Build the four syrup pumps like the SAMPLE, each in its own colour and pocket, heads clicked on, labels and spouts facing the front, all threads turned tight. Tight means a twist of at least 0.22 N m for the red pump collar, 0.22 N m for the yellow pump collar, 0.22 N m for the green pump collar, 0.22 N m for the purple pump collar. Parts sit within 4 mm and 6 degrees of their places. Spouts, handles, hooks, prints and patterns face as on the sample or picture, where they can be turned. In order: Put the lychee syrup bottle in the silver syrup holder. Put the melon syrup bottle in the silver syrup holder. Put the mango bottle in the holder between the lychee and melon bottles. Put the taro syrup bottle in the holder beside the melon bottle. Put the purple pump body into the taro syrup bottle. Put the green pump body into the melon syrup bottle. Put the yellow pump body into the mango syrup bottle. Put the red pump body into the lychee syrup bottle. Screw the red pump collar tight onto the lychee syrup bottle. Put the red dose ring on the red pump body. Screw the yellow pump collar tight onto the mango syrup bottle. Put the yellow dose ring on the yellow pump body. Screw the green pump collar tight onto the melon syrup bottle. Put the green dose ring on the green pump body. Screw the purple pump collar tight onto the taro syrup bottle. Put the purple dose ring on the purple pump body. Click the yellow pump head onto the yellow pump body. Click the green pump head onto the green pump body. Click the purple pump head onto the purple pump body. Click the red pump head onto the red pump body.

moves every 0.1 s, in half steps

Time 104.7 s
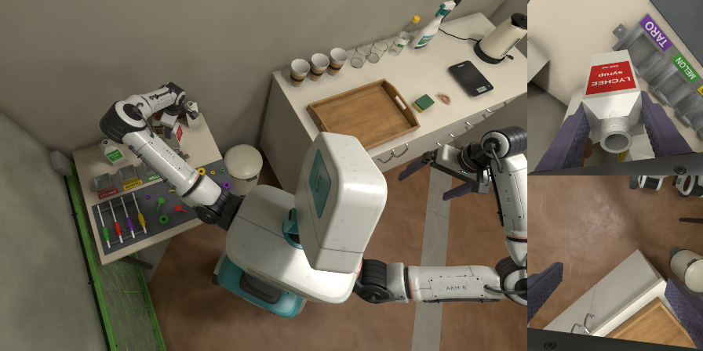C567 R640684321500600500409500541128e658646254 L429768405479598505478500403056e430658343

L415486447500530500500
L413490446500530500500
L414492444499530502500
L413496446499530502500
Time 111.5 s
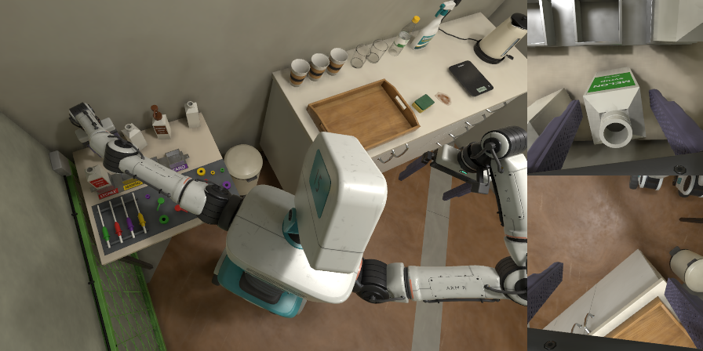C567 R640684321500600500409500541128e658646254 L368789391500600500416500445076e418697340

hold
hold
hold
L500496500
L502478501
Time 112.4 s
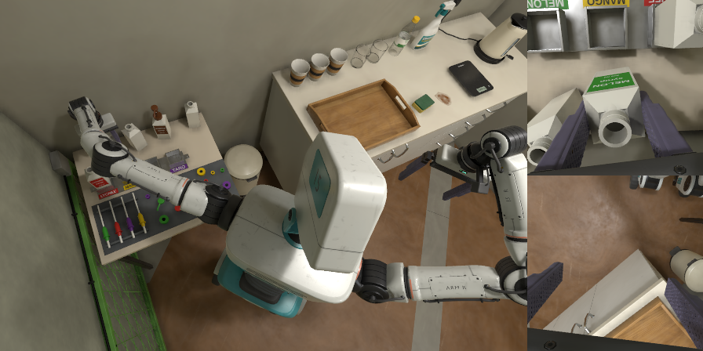C567 R640684321500600500409500541128e658646255 L373777389499600500415499448055e415685331

L585460480499508497500
L595474479499508497500
L596484477499508497500e508444465
L596496477499508497500
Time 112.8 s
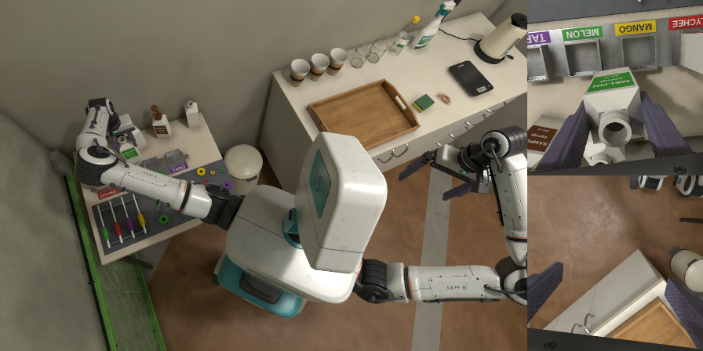C567 R640684321500600500409500541128e658646255 L393771385499600501412499453055e415671320

L589508478499508497500
L563520485
L536524492498504499500
L517518496
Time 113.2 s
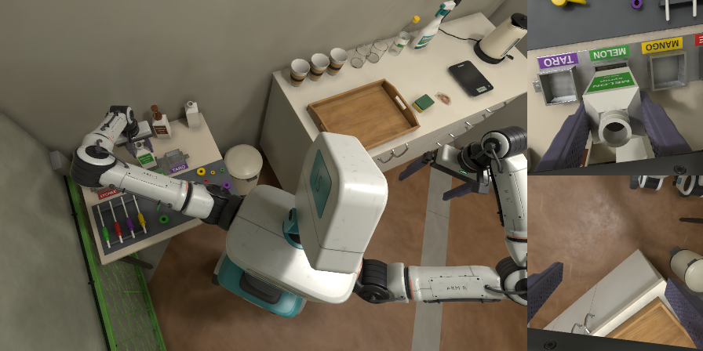C567 R640684321500600500409500541128e658646254 L407774381499600500410499457055e416667318

hold
hold
hold
L499516502
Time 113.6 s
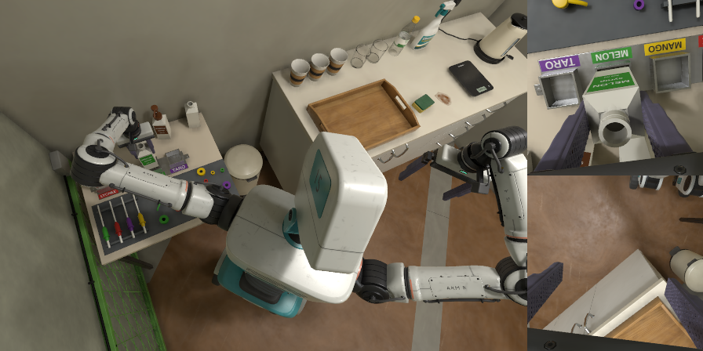C567 R640684321500600500409500541128e658646254 L408775381500600500410500457055e416667318

L497534501
L498542499
L500540500502500501500
L500536500
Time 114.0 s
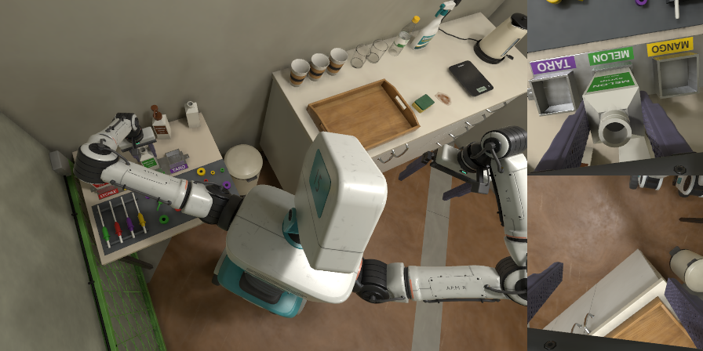C567 R640684321500600500409500541128e658646254 L407784381499600500410500457055e415670322

L500532500
L500520500
hold
hold
L500500500
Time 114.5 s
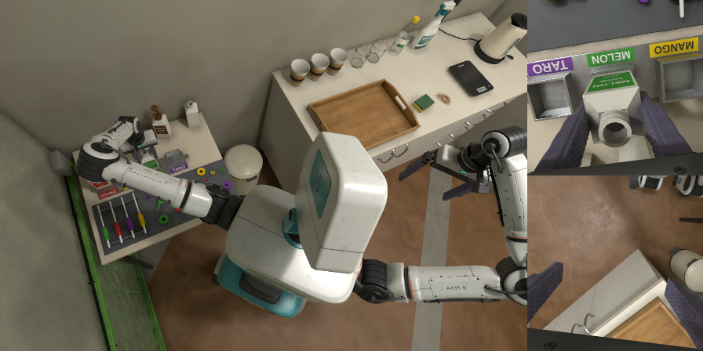C567 R640684321500600500409500541128e658646254 L407788381499600501410500457055e415673323

L500500500500500500521
hold
hold
hold
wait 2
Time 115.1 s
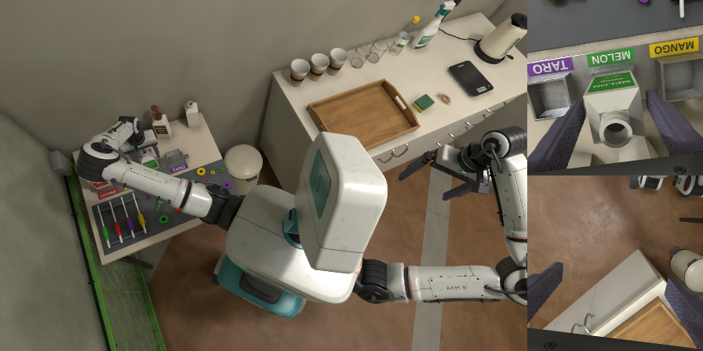C567 R640684321500600500409500541128e658646254 L408788381499600501410500457076e415672323

L498496499
L498478499
L500458500
L500438500
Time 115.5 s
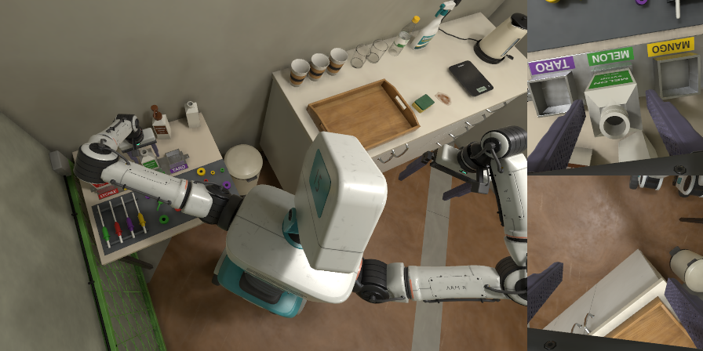C567 R640684321500600500409500541128e658646254 L407783381499600501410499457076e415670321

L501428503500498500509
L495438508502494501500
L487456520504488505500
L473472540509480508500
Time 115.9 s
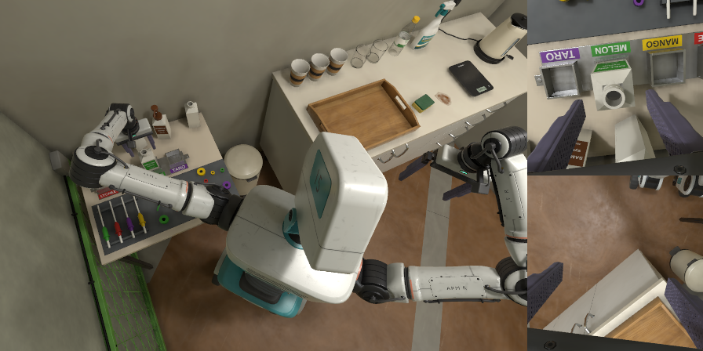C567 R640684321500600500409500541128e658646254 L406770383497600502412499453076e417665317

L462482557513474510500
L459488566513472510500
L456490567513472510500
L457494565514474511500
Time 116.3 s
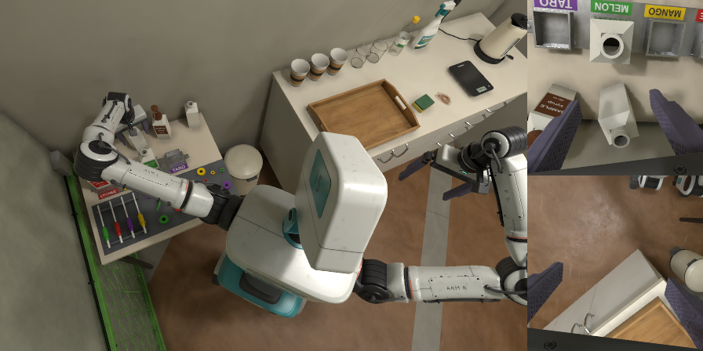C567 R640684321500600500409500541128e658646254 L397766397489599510424498435085e417668323

L460496560515476509500
L468496548512480507500
L477498533510486506500
L489500517
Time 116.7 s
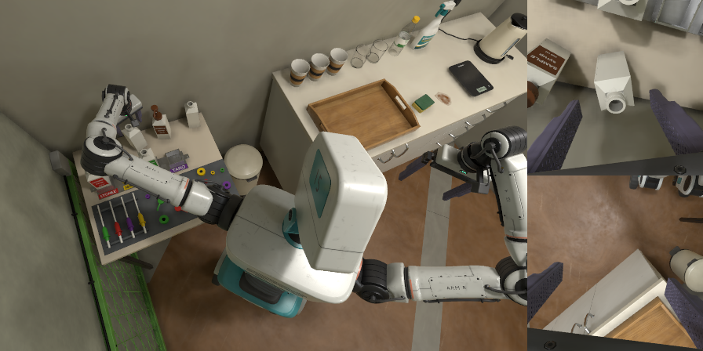C567 R640684321500600500409500541128e658646254 L390766408481597516435500424085e417672328

hold
hold
L500500500500500500500
L500500500
L500506500
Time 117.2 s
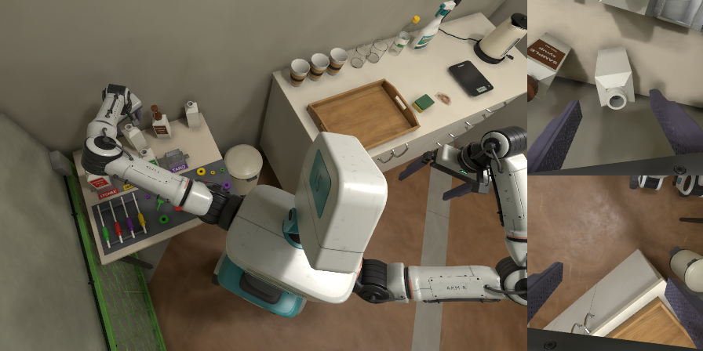C567 R640684321500600500409500541128e658646254 L389766408480597517435500424085e417673328

L495528504
L488556509
L483584513
L481594516
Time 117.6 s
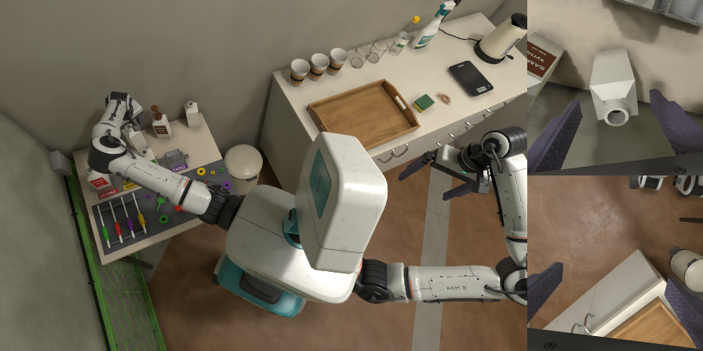C567 R640684321500600500409500541128e658646254 L387780410481597517435500424085e416680333

L484574514
L490544508502500501465
L496520502
hold
